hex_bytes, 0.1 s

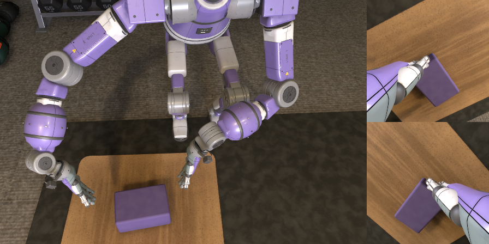R -300 939 532, 93 33 17, -32 94 -9, 29, tips 56 104 74, 26 143 97, 4 153 102, -17 145 97. L -79 934 572, -94 27 -18, -27 -96 -5, 30, tips 56 -104 74, 27 -144 97, 4 -153 102, -18 -145 97. Camera 1233, -2 76 65, 100 2 0

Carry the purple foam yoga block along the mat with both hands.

done
